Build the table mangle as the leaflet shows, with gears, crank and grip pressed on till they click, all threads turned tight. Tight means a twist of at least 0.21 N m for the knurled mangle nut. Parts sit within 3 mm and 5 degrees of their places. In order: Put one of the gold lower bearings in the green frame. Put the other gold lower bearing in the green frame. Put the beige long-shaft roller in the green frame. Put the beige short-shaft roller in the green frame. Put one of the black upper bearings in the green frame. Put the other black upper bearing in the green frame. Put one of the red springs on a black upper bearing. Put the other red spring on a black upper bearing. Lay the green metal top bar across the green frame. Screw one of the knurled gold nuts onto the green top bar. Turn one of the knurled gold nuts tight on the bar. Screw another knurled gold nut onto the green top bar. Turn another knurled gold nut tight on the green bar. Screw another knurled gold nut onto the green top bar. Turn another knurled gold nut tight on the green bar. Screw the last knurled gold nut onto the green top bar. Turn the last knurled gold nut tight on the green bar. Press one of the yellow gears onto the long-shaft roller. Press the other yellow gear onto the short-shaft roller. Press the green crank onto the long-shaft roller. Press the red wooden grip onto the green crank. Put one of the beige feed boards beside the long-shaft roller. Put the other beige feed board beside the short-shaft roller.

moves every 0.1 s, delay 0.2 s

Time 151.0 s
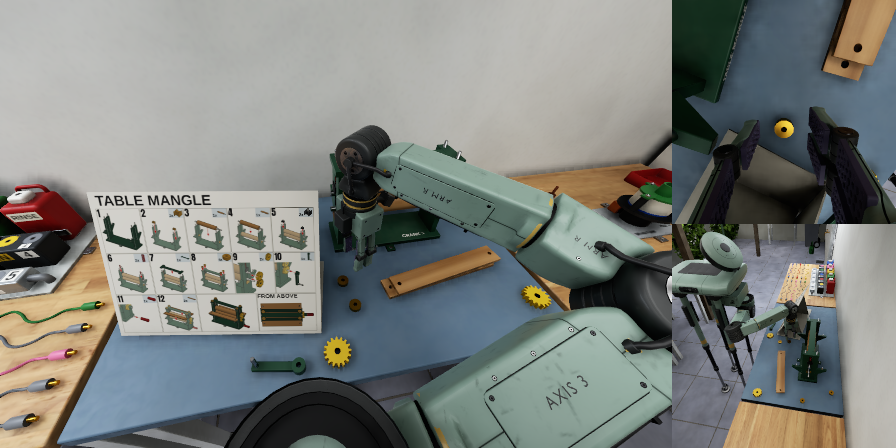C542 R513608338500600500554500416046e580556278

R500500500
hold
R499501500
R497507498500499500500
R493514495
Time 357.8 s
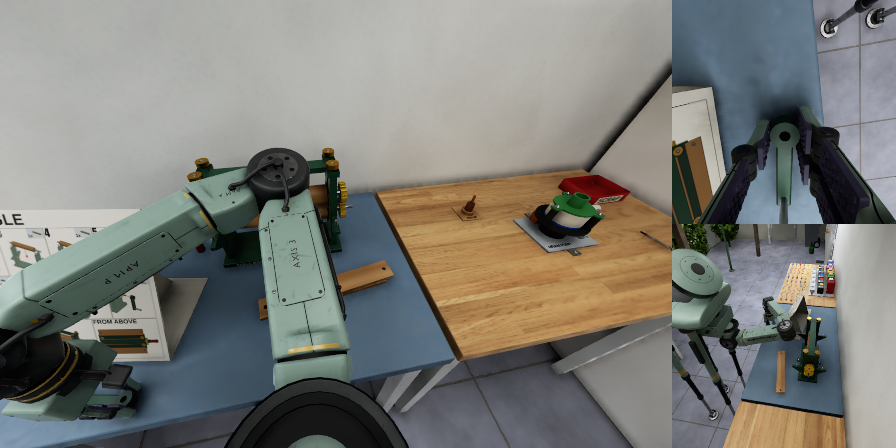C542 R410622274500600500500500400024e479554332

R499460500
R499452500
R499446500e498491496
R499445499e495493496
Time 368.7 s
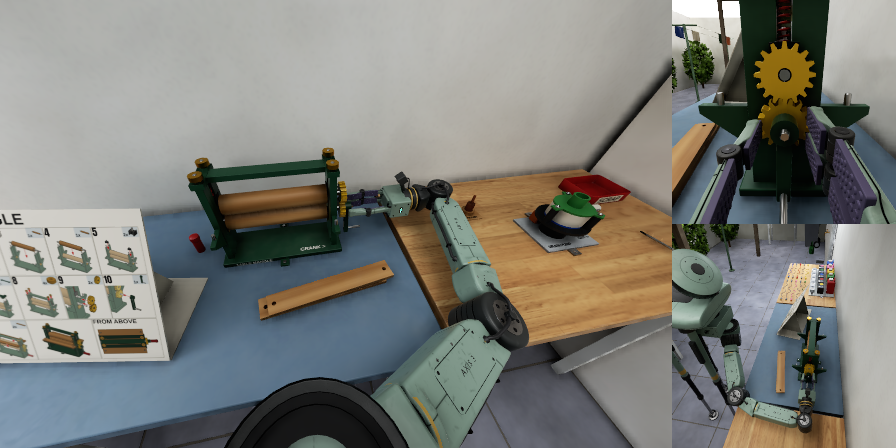C542 R515600376402501482482500598042e569606297

R511483504500500499504
R506469505e502479506
R501457506e501475508
R498449507e499472510
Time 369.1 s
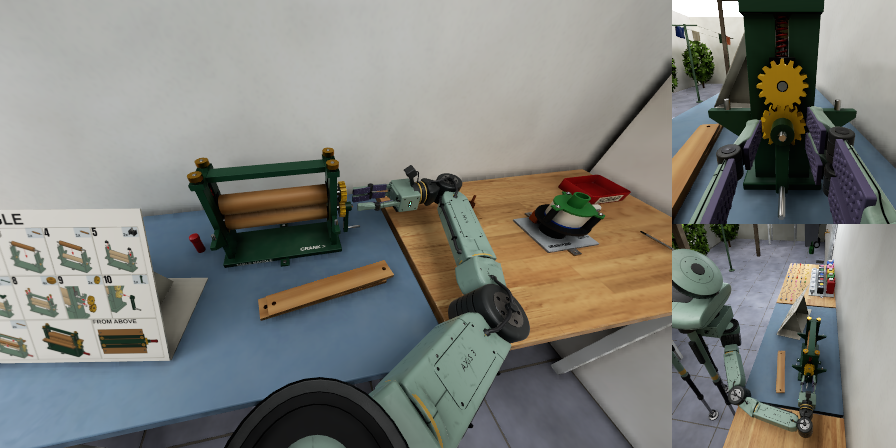C542 R520592378402501482482500598045e569600299

R497447507e497472511
R497445507e495470513
R496447507e493470513
R490451505499500500500e494471509
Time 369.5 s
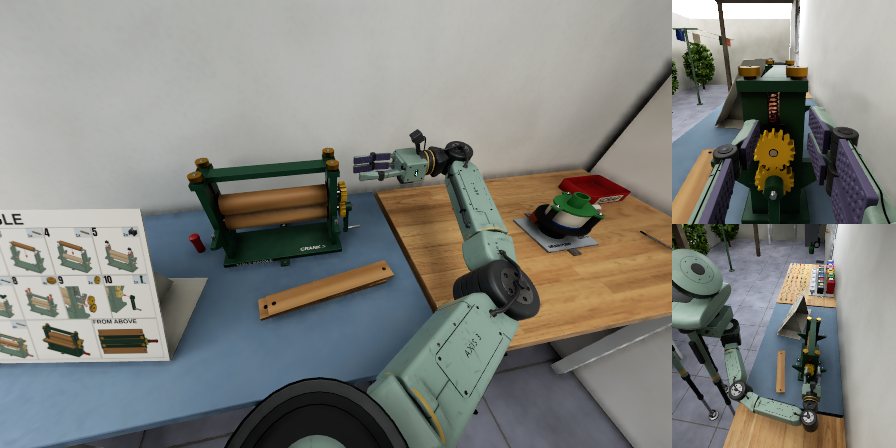C542 R519569381402502482482500598046e567587304

R482458503500500498500e494475506
R471471499501500495500e497482502
R460482495501500491500e500481498
R456490493502500487500
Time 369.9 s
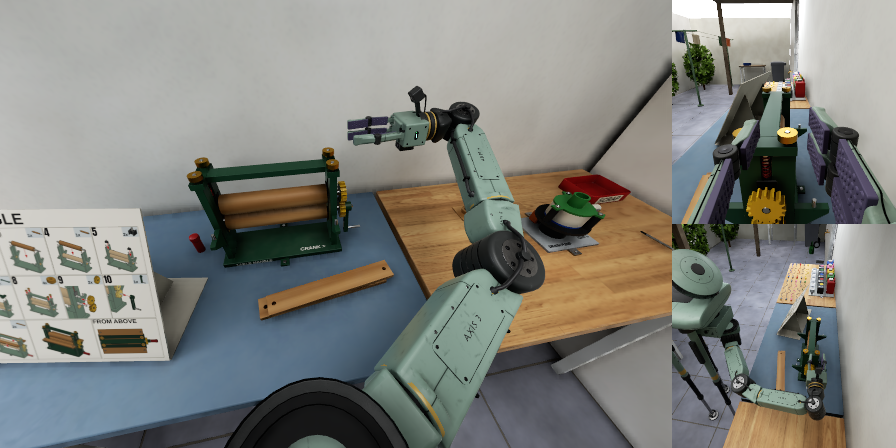C542 R511551382402506482482501598046e565575308

R456493492503500484500
R456494492503500482500
R456493492503501481500
R456493493504500481500e484460503
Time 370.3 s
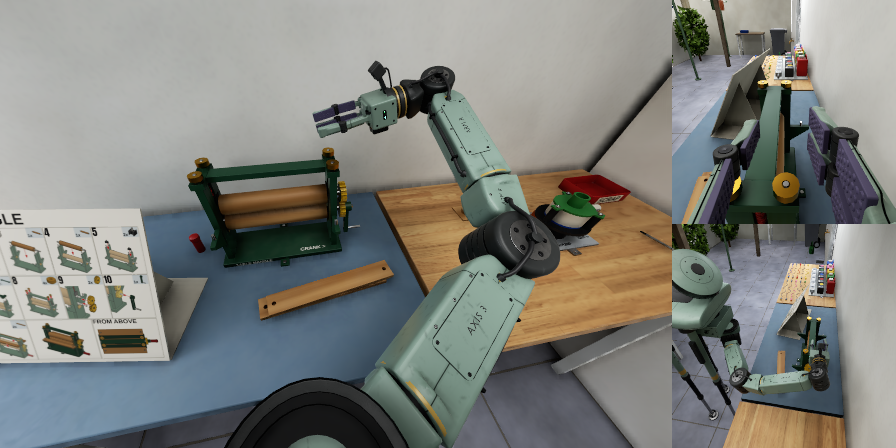C542 R491547379406530482482502598046e563564308

R457494493504500482500
R456493492504500482500
R456494492504500481500e471472511
R456497494503500481500e466484518
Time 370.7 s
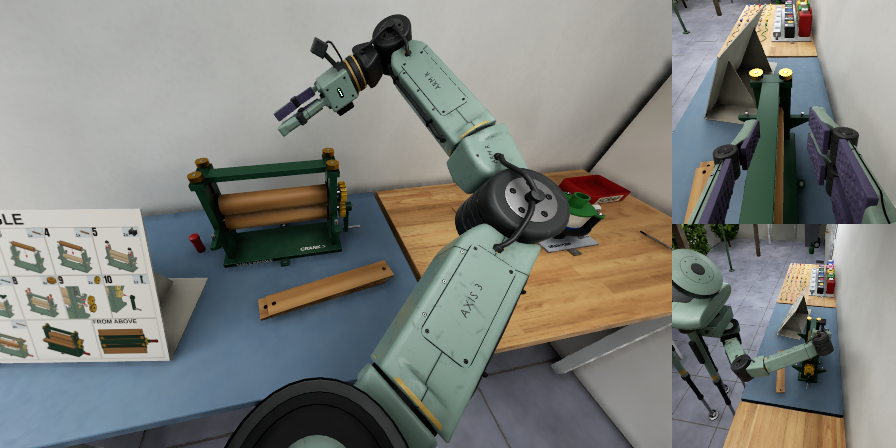C542 R471544376419556484482502598046e554547310

R456501495503500481500e462490521
R458506496504500482500e461491520
R456509496504500482500e457488517
R456511497504500481500e452488515
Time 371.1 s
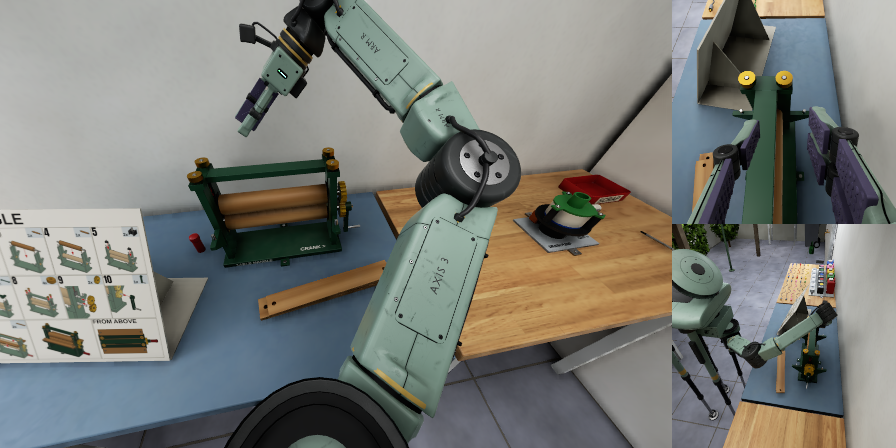C542 R452545374438578487482502598046e538541319

R456512497504500481500e448489514
R456512497504500481500
R457512497504500482500
R457512497504500482500
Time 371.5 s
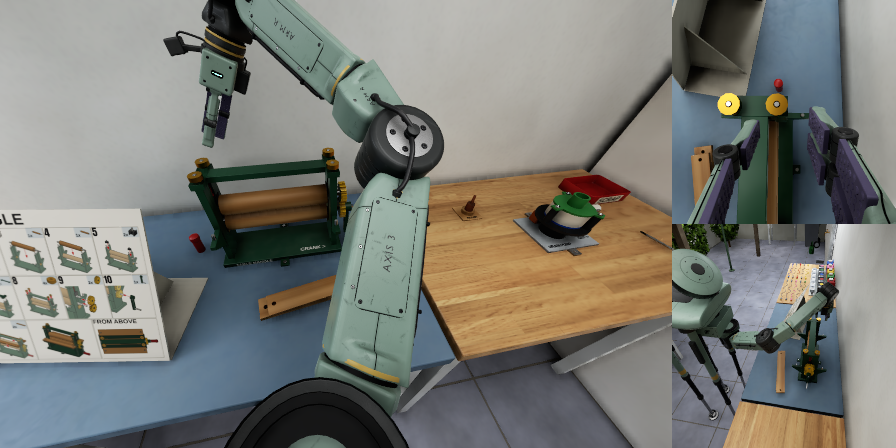C542 R433550372463593491482502598046e515535324

R459513497504500482500
R463518496505500481500
R471524495505500481500
R479533493504500481500
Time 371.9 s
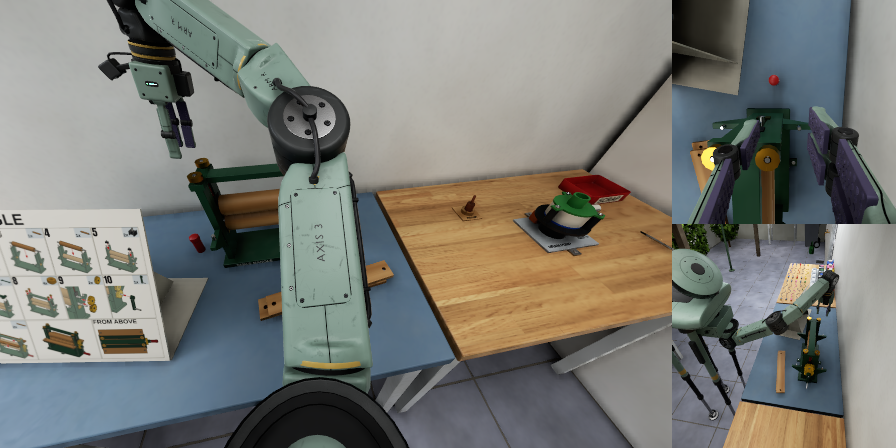C542 R415556371491600497483502599046e487532324

R487540491504500481500
R492543491504499482500
R493544491504499482500
R492544491504500482500
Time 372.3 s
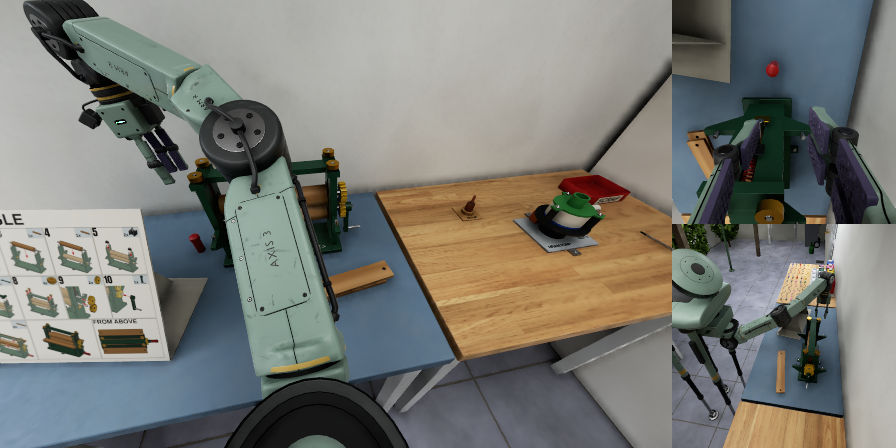C542 R408573367520598503483501598046e471537323

R492544490504500481500e468517494
R492542491504500482500e466514490
R493537492503500484500e468513487
R495528493502500488500e475511489
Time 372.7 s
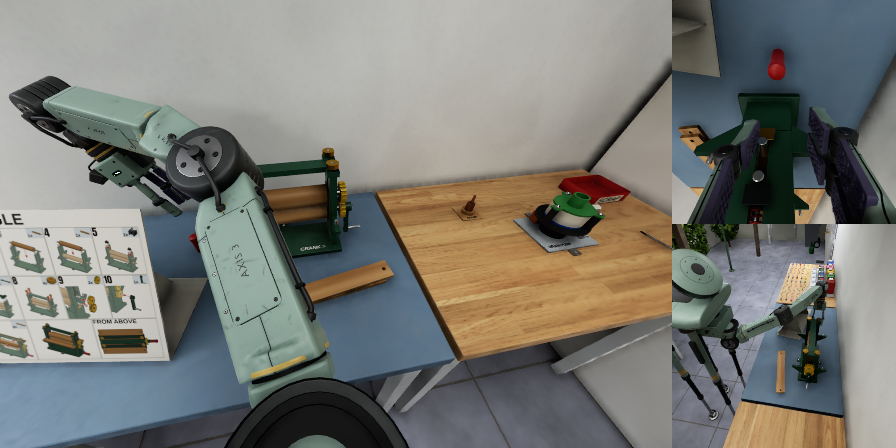C542 R405592364546588508483500599046e458544321

R497517496502500493500e485507493
R499507499
hold
R500500500500500500500
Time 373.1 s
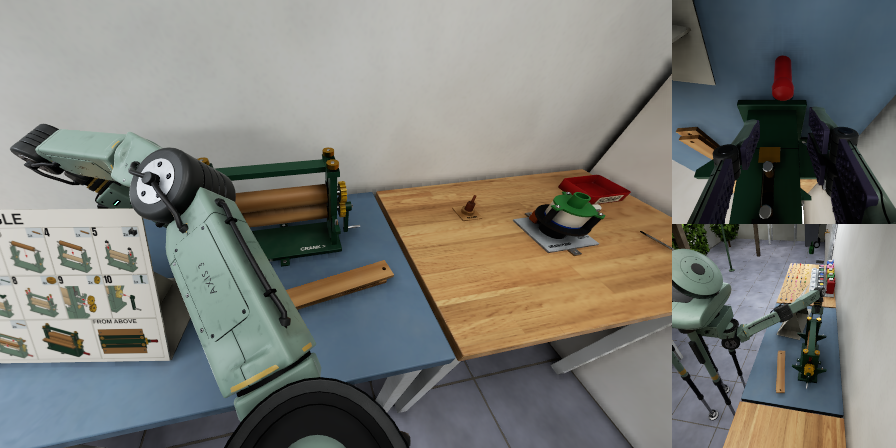C542 R403600362557582510483500599046e450548317

hold
R500501500
R500507500499499500500
R500516499498498500500
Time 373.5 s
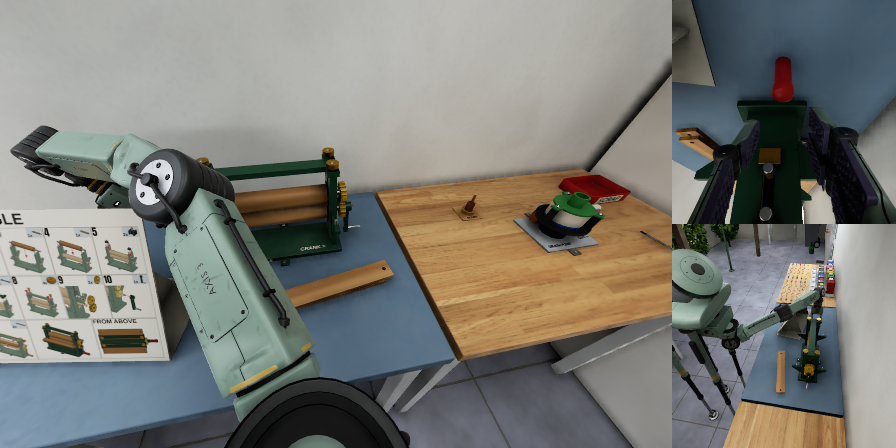C542 R403601362557581510483500599046e450548317

R500526499
R499532500500499500500
R499526500
R500515499500500500460
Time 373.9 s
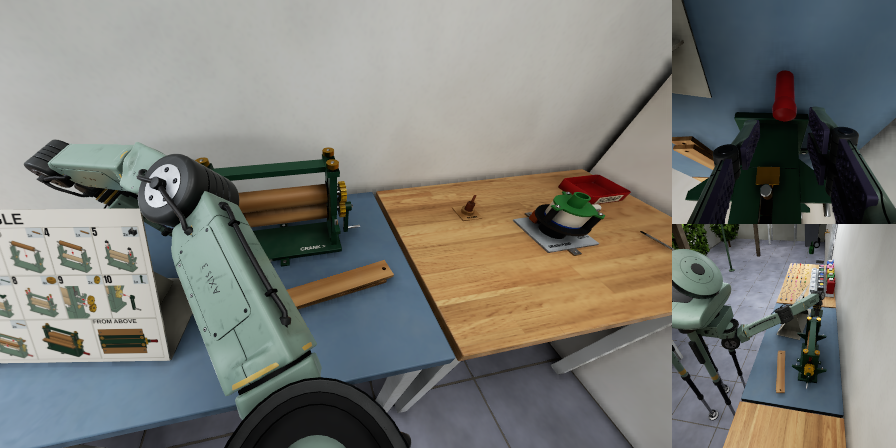C542 R403611361557581510481501598046e450552319

R500505499500501500460
R500502500501502501460
R500500500501501501460
hold
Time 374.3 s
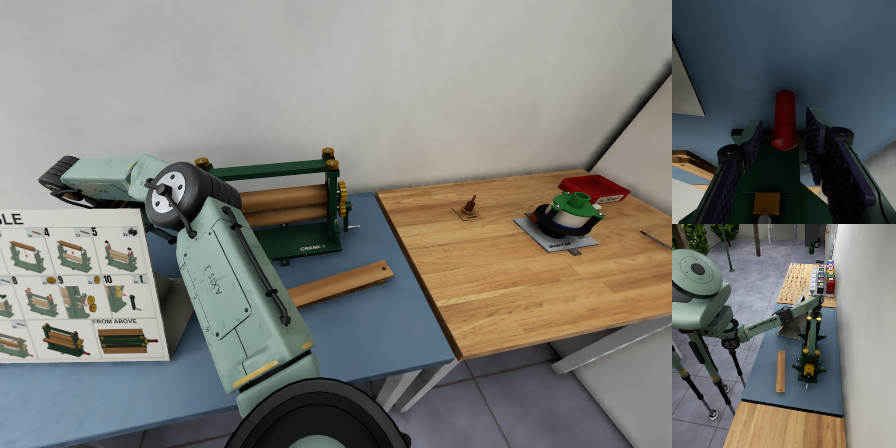C542 R403615361557582510482501598033e450554320

hold
hold
hold
hold
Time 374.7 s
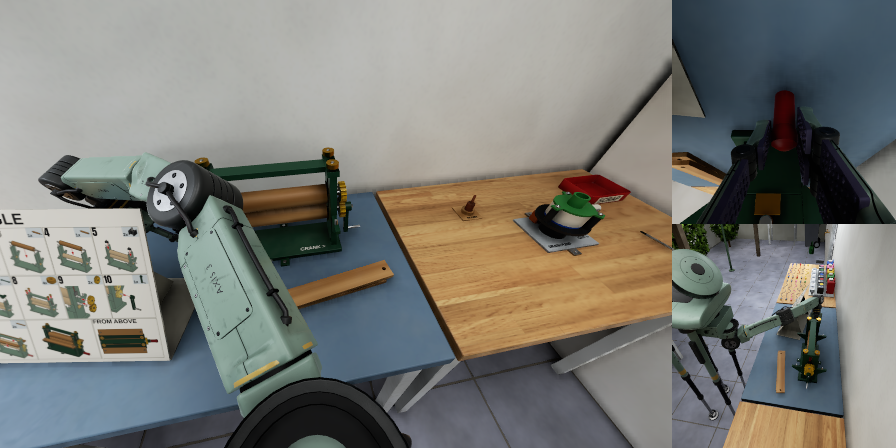C542 R403615361557582510482500598024e451553320

R500499500
R500496500
R500491501
R501486503500500501500
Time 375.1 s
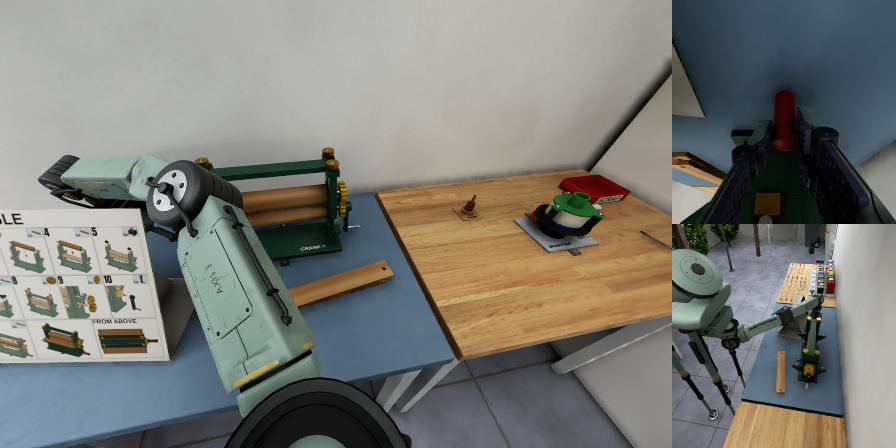C542 R403614361557582510482500598023e451553320

R504477506501500504500
R508468511502500507500
R512461516502500511500
R514456520502500513500
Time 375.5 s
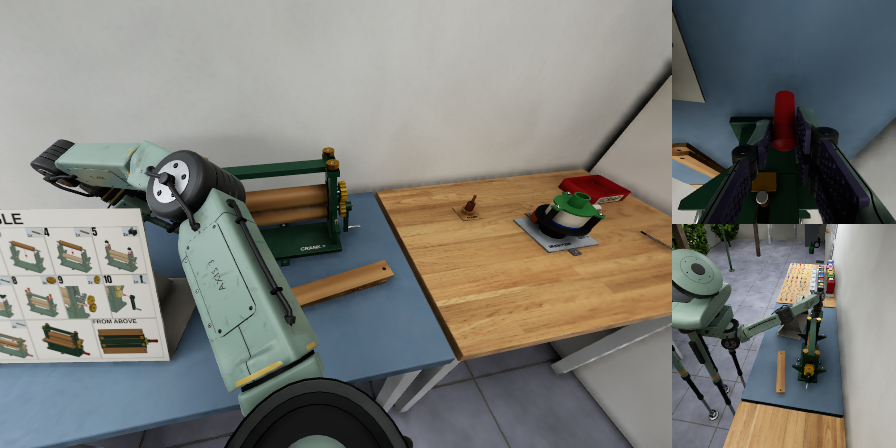C542 R405604364552585512482498598023e455547320

R515453522503500514500
R515454522503499514500
R515453523503498515500e533482503
R515453523502498514500e531492504
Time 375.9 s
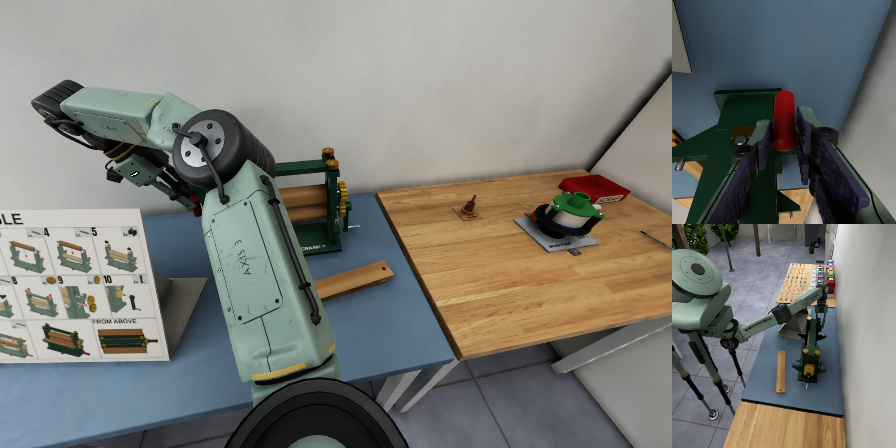C542 R411584373533593516483490598023e470535321

R515453523502498514500e525494503
R515454523502498514500e521496502
R516453522502498514500e518494500
R517456520502498514500e517492498
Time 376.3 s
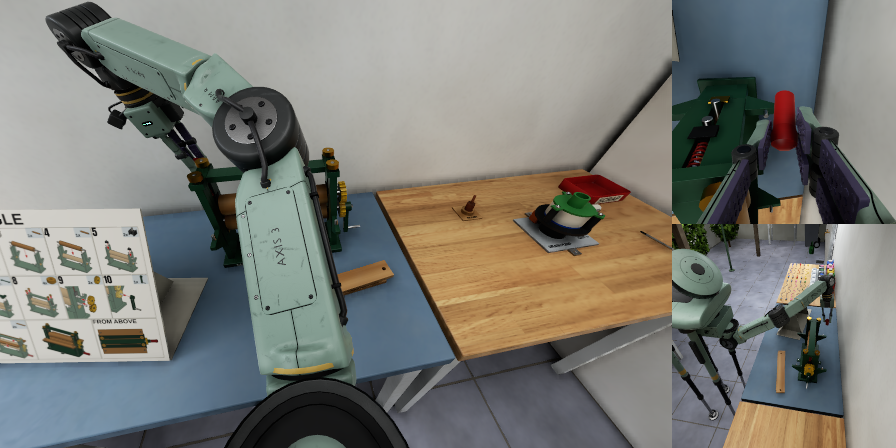C542 R418563383511597519482483597023e482531322

R520465512502497514500e528493499
R526475503502497513500e545497502
R533489491501497513500e564508507
R539499482500497514500e575523509
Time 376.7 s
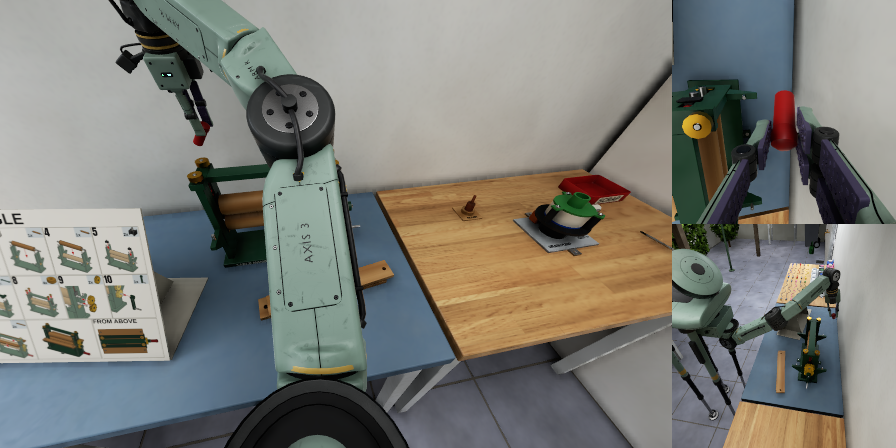C542 R427547388490597523483476595023e495529322

R543504477499496514500e577529503
R545506477498496513500
R546506483498496513500
R549504492498496513500
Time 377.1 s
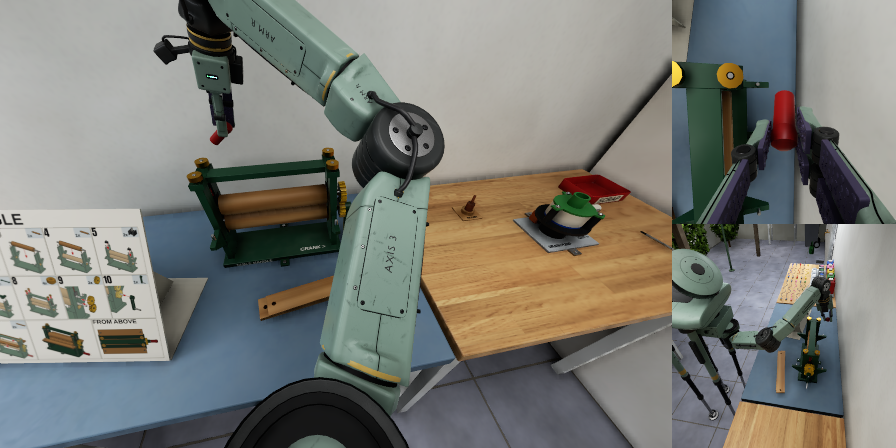C542 R445548379469592523483471594023e528539322

R551501501497496512500e544524485
R551498508496495512500
R551497511497495512500
R552497513497496512500
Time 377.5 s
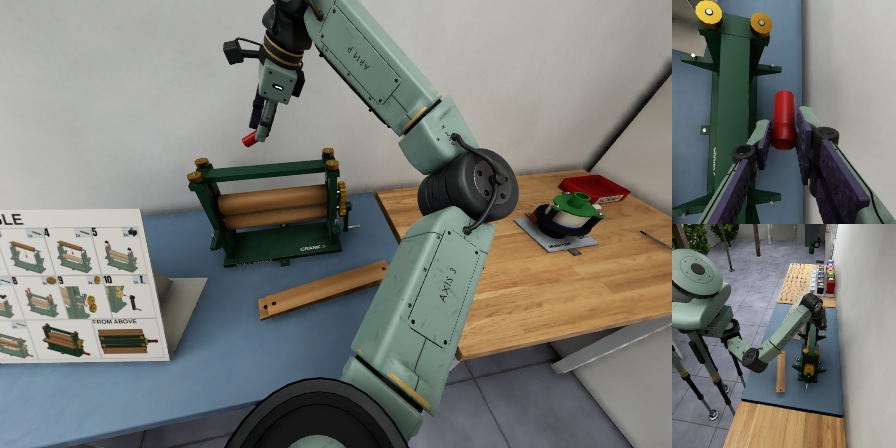C542 R468547379450584518483470594023e549550316

R553496513496496512500
R553495513496496512500
R551496513496497511500
R553496512496497511500
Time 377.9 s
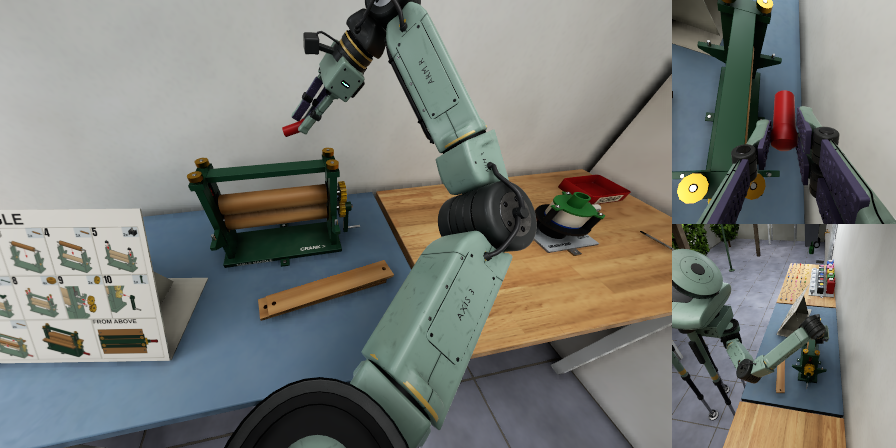C542 R491545384434574510483472594023e556559313

R550497511496496511500e499493500
R550499512495497511500e494488502
R544507509495498509500e492494506
R535518504495498506500e495503505
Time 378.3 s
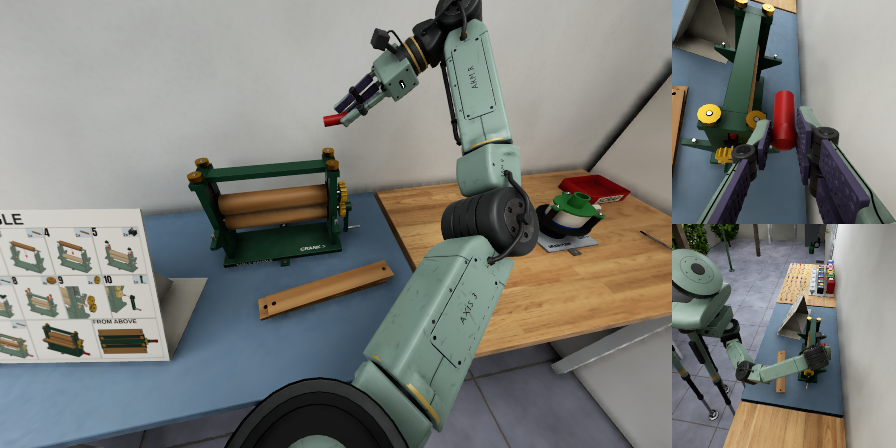C542 R514544389421561502483475595023e556558313

R526532500495499503500e506514499
R519542497496499501500e516520491
R516549495496499500500
R514551494495500499500
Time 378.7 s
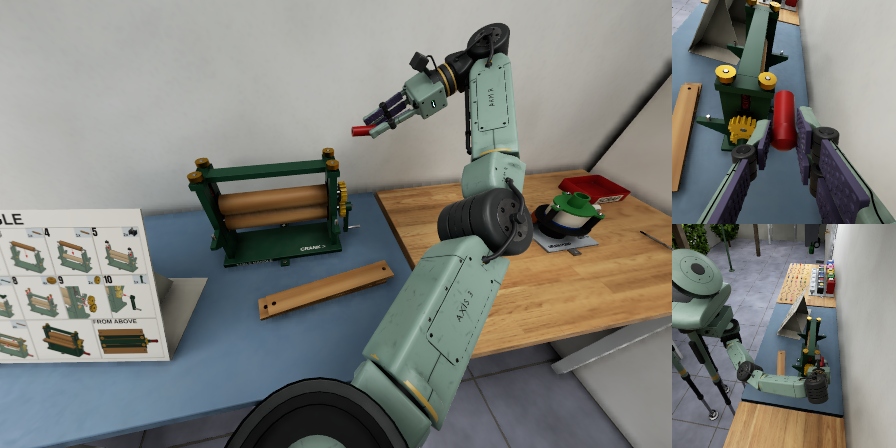C542 R527557389417556496482480596023e558563313

R514554493495500498500e517526486
R514554493495500498500e515521486
R514553493495500498500e511524490
R514552493495500498500
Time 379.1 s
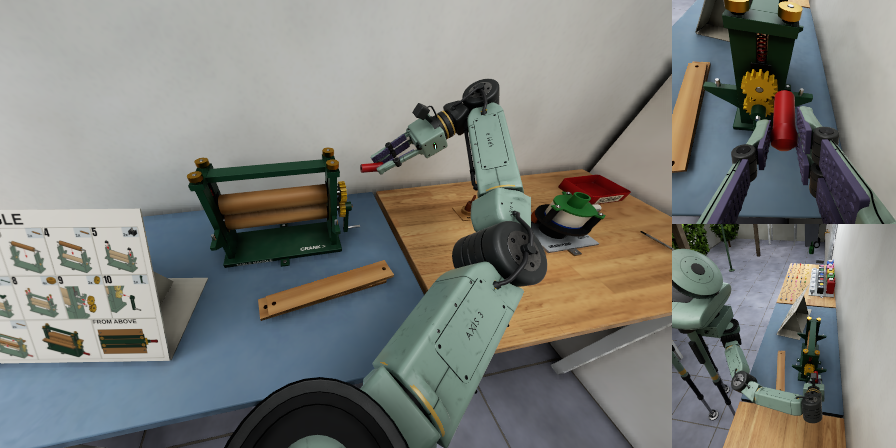C542 R533581386418557492482488598023e565575307

R514553493495500498500
R513552493495500498500e505518493
R510547493495500498500e504513496
R506537495496500498500e502510496
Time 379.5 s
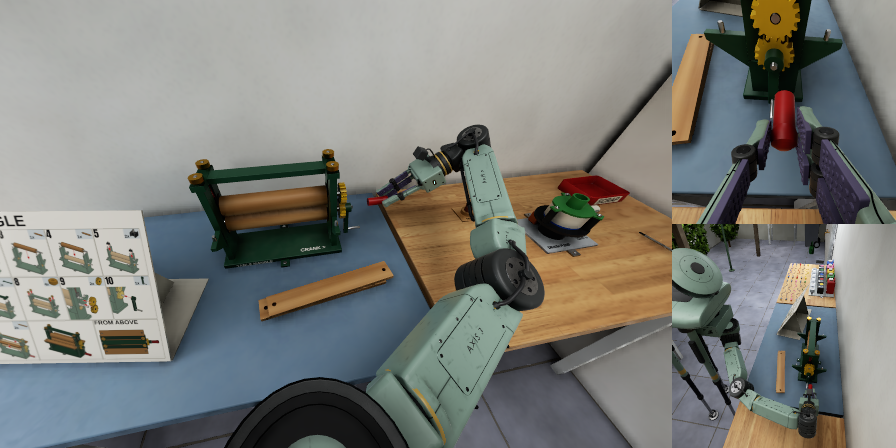C542 R539604383419557488482496598023e568586304

R500526496497500499500
R497517497
R496509498
R497503499500500499500
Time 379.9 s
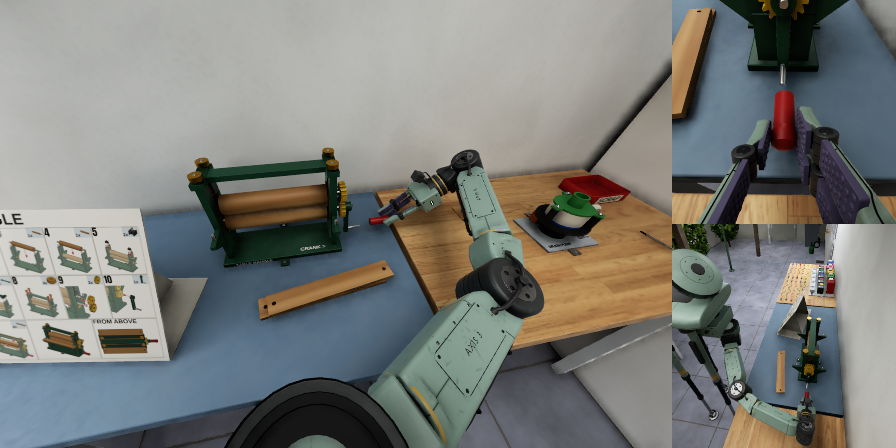C542 R540616381420558485482500598023e569590302

hold
hold
hold
R494500498500500501500
R489500497
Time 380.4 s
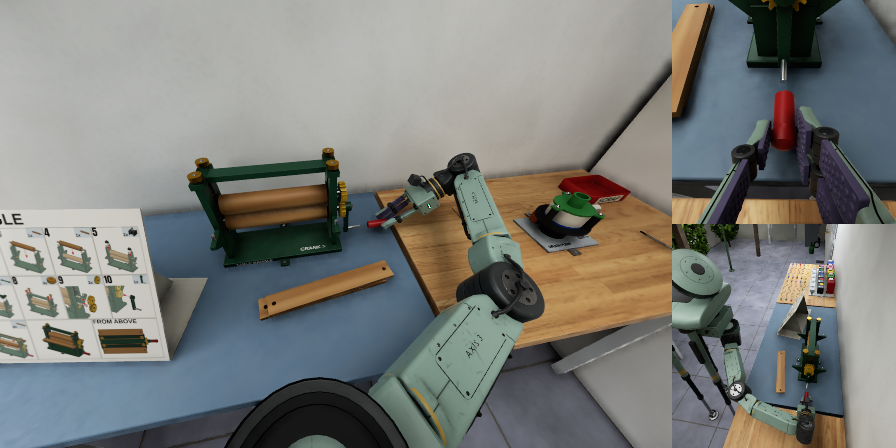C542 R539617381420558485482501598023e569590302

R488501497
R489501497
R491500498
R492500499
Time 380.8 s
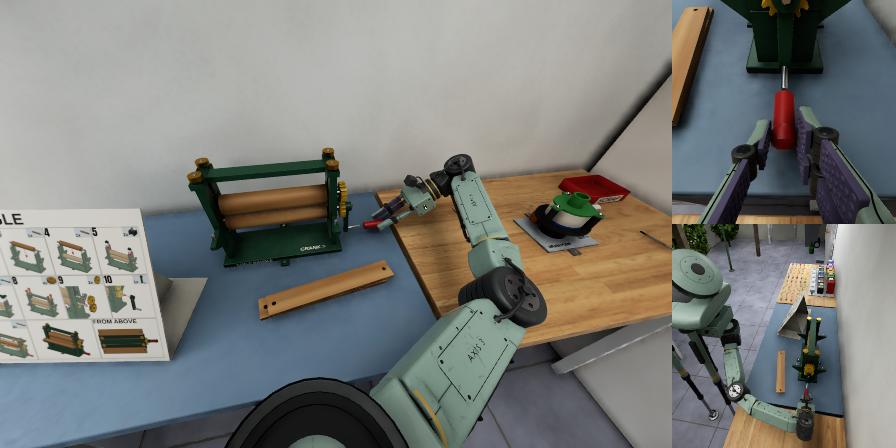C542 R535618380420558485482500598023e570593300

R493500499
R495500499
hold
hold
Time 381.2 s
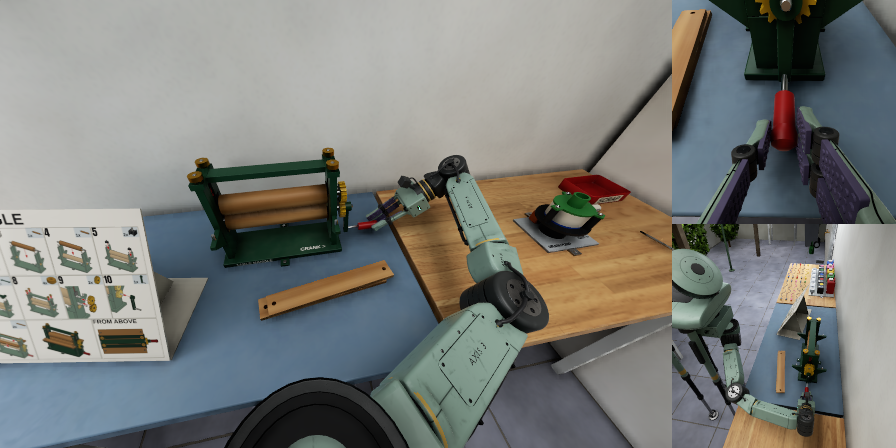C542 R531618379420558485482500598023e571593299

hold
R492500498
R484500497
R482500497
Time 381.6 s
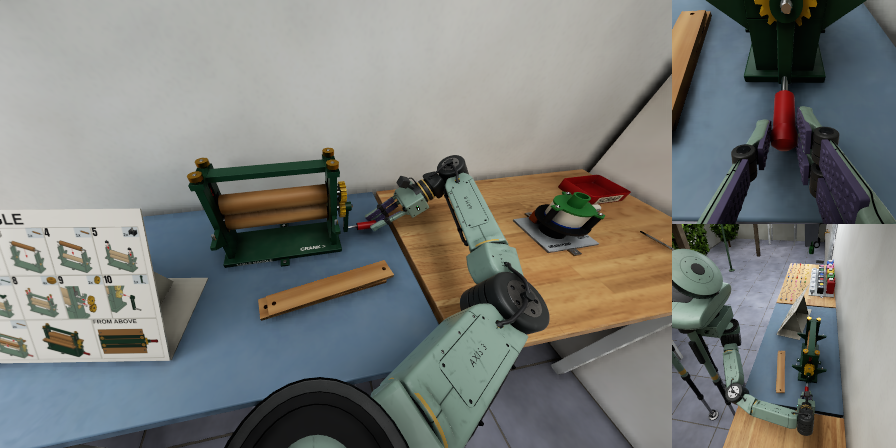C542 R530618379420558485482500598023e571594298

R484500497
R488500497
R490500498
R489500498
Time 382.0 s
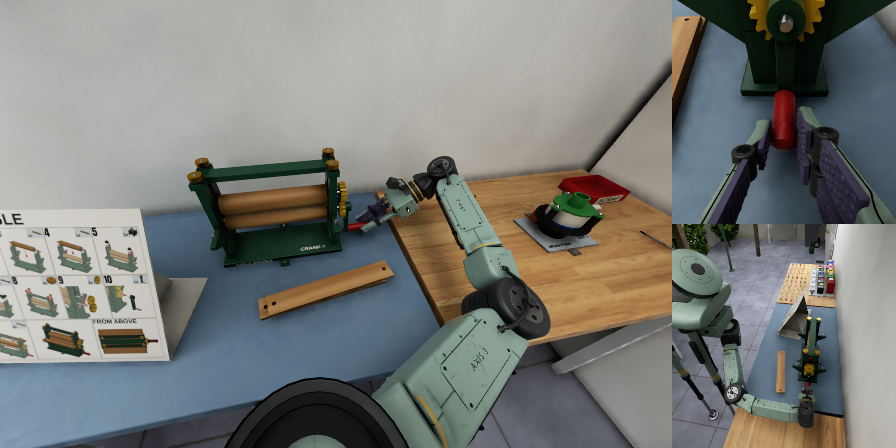C542 R523618377420558485482500598023e571595297

R486500498
R486500498
hold
hold
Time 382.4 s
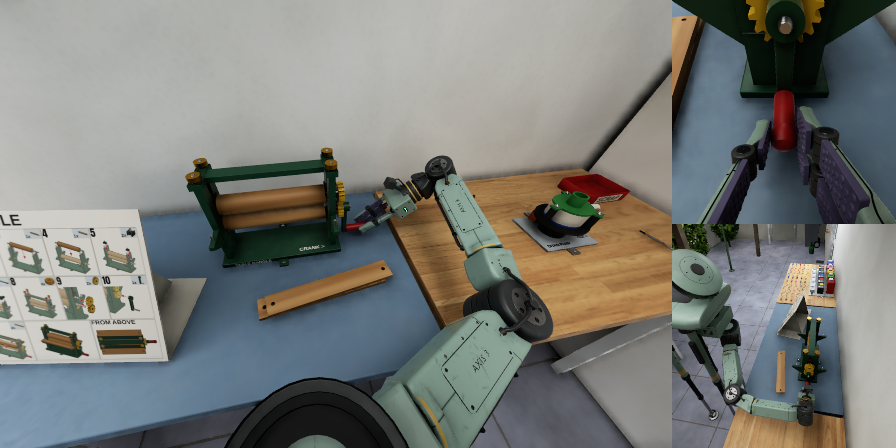C542 R522618377421559486483501599024e572595296

hold
R494500499
R500500500
R503500501
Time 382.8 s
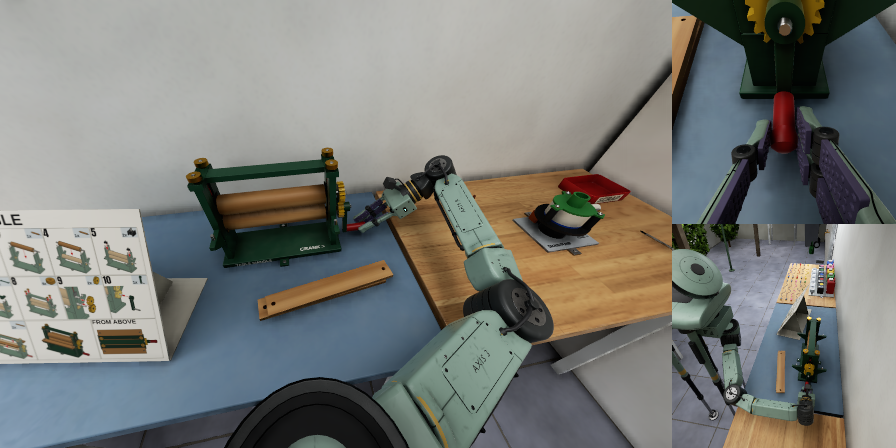C542 R522618377420559486483501599023e572595297

R505500501
hold
R504500501
hold
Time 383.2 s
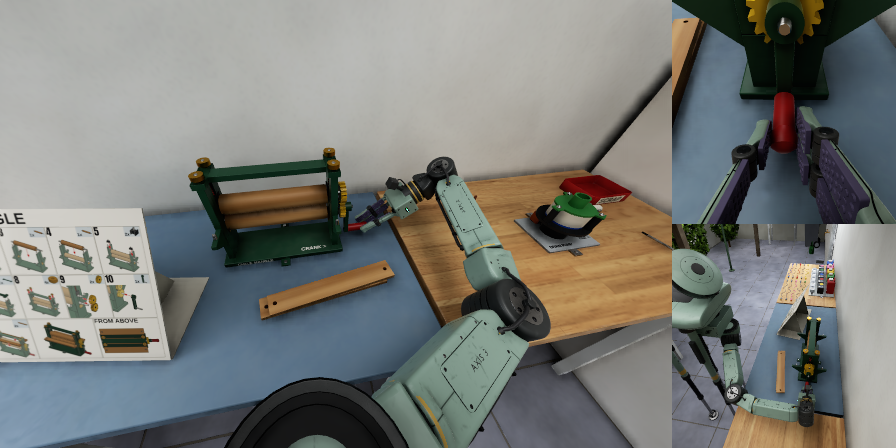C542 R523618377419557485482500598023e572596297

hold
hold
R501500500
R499500499500500500519
hold
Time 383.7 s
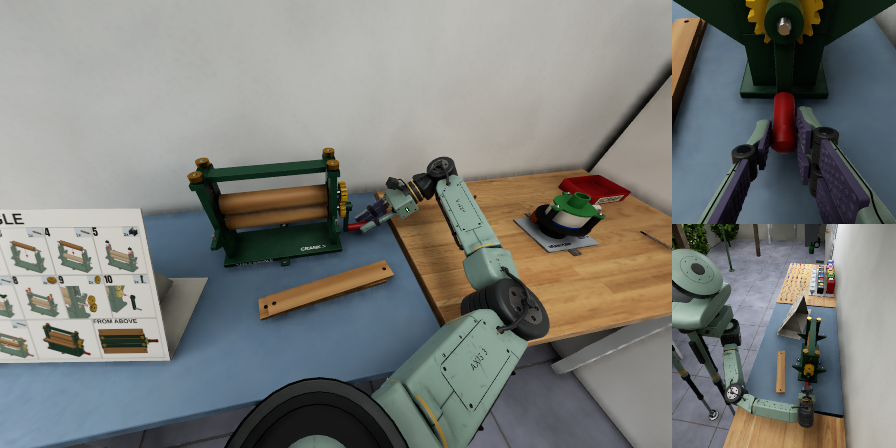C542 R523618378419557485482500598023e571596297

hold
hold
hold
hold
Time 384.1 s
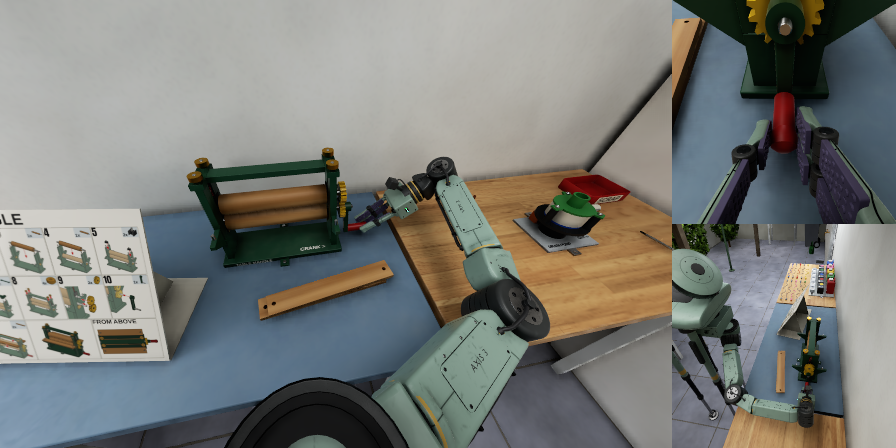C542 R523618377419557485482500598023e571596297

hold
hold
hold
hold
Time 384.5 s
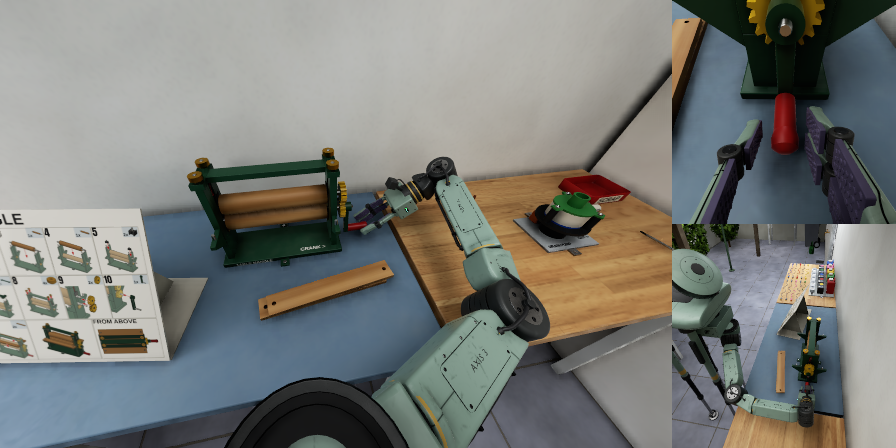C542 R523618377419557485482500598042e571596297

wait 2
R502500501
R505499501
R510498502
R514496502
R513490502500499498500
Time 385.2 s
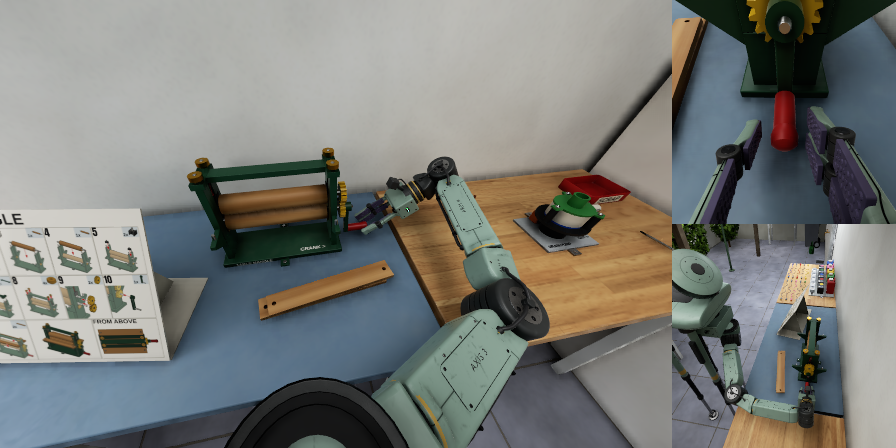C542 R525617378419557485482500598042e571595298

R509481500501499497528
R503468496502499494500
R498457493503499492500
R493450492503499491500e505463497
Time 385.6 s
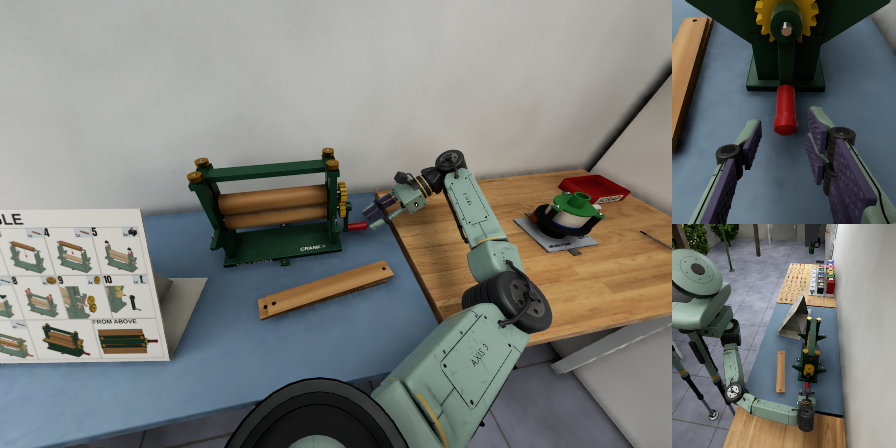C542 R530611378421560485481500598047e572589298

R492447491503499491500
R492446491503499491500
R492447491503499490500e496454499
R491446491503498490500e493447496
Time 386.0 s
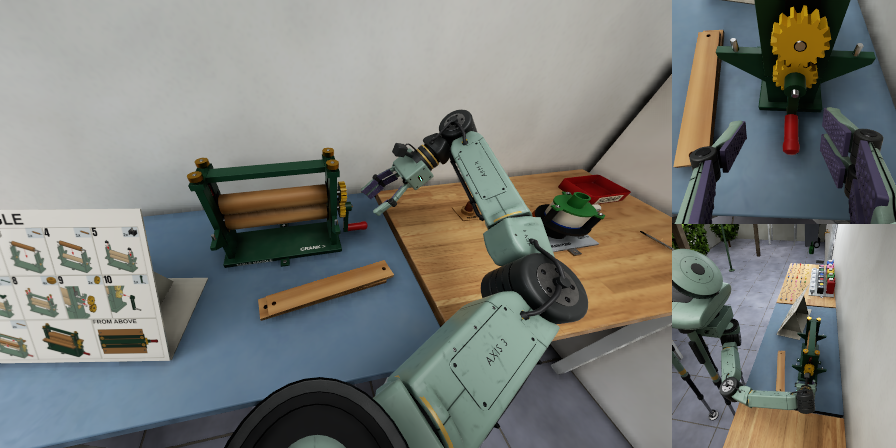C542 R527589374431571487480498598070e573573297

R492446491503498491500e489449498
R492446491503499491500
R491450491502499491500
R487456486502498490500
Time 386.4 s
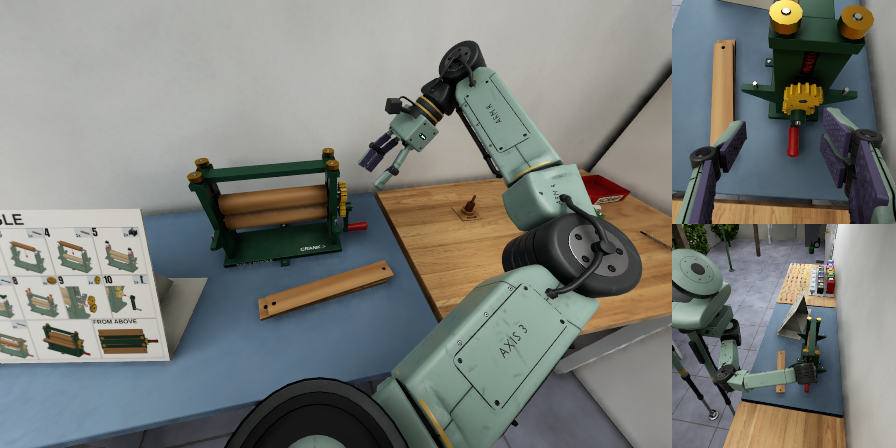C542 R523565370443581489477497597070e569551296

R482468480503498491500
R475484472503498491500e501485487
R469497465502498491500
R467508464502499491500
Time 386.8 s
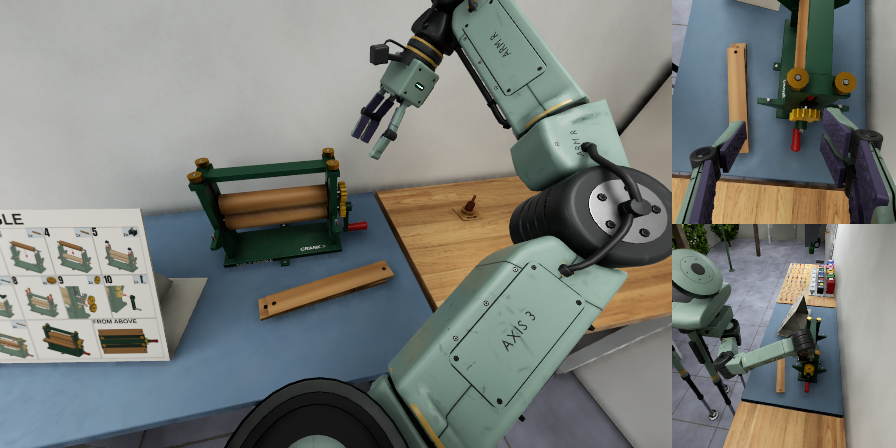C542 R516548363456589492474496597070e565539293

R466516463502499490500
R469525465502498491500e506500490
R471532468502498491500e505504494
R473536470502498491500e503501495
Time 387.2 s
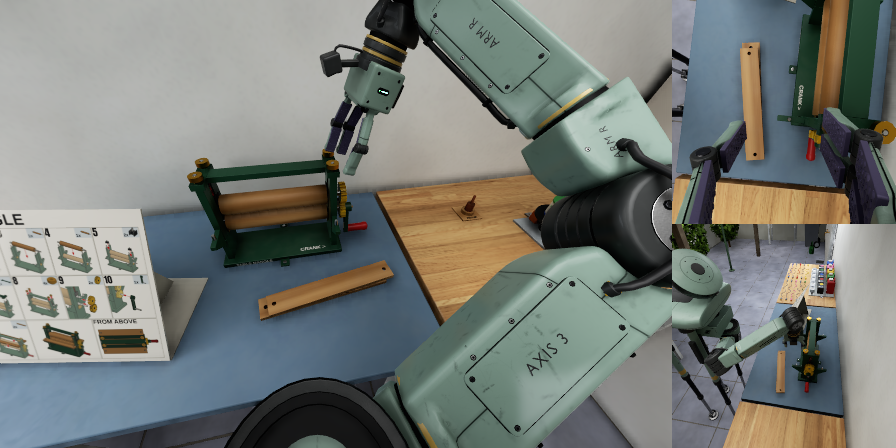C542 R502553347470595494472497596070e568537286

R473537470501498491500e501505504
R475538472501498491500e499509512
R476541473502498491500e496507513
R478540475502498492500e494510519
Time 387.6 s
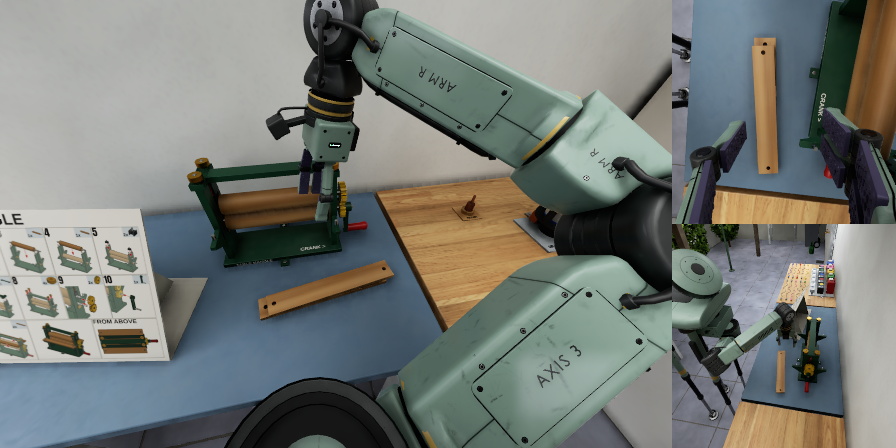C542 R489569334485599497469498595070e568539287

R481536477501498492500e492508520
R486528483501499494500
R491517490501500497500
R496507495500500499500
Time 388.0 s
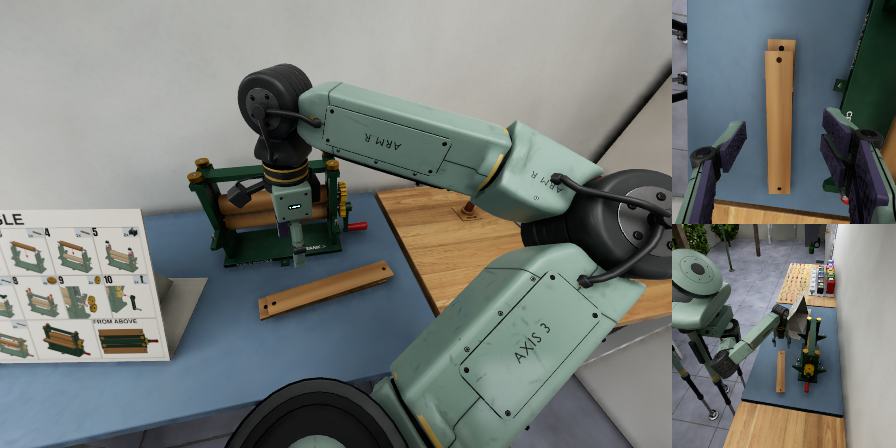C542 R480585323499600499466500594070e565540294

hold
R500500500
hold
R501501500
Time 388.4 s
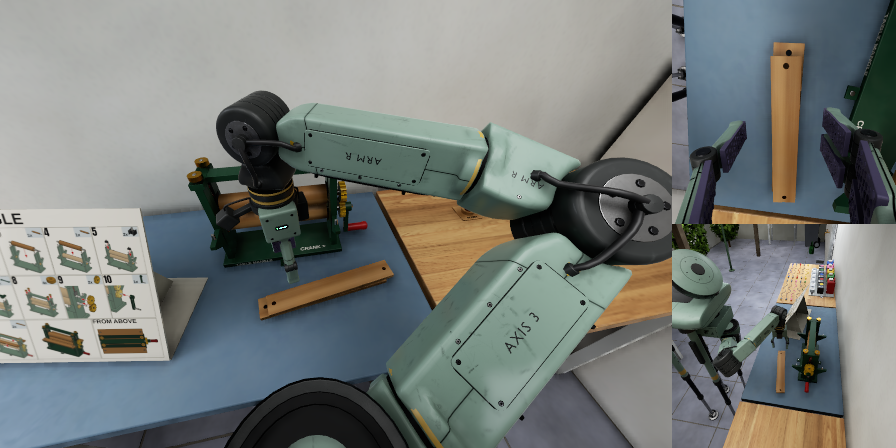C542 R479588321500600500466500594070e564540295

R508507503500498500500
R516516507
R526526511500499500500
R534534513
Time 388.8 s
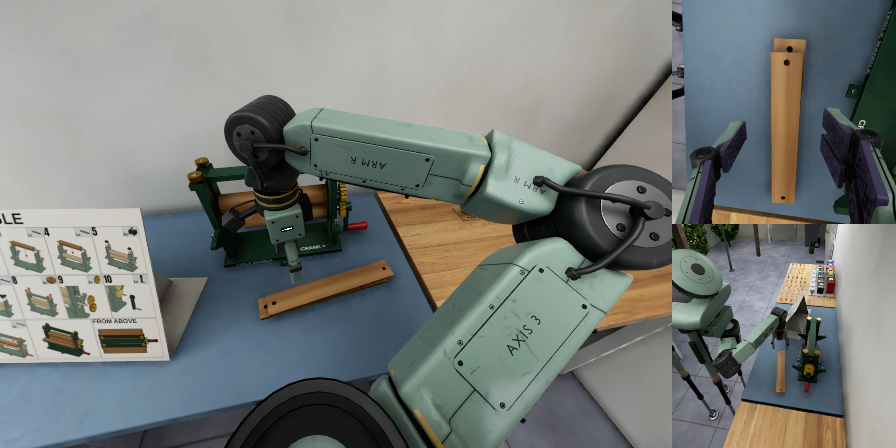C542 R482592323500600500464500593070e566543293

R535537514
R532538513
R521539509
R509537503501500500500
